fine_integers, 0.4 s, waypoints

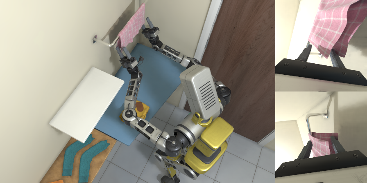R 722 -232 417, 57 10 82, 80 15 -58, 62. L 641 41 426, 57 5 82, 82 7 -57, 62. Base. Camera -108 639 1554, 36 -35 -86, -70 -71 0
72242,-23216,41734,-5041,4314,-13434,6195,64123,4096,42562,-4921,4490,-14352,6178,0,0,0

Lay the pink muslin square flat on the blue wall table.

71111,-23668,40995,-4845,4171,-13468,4495,62906,3323,42062,-4801,4402,-14375,4478,4,0,1
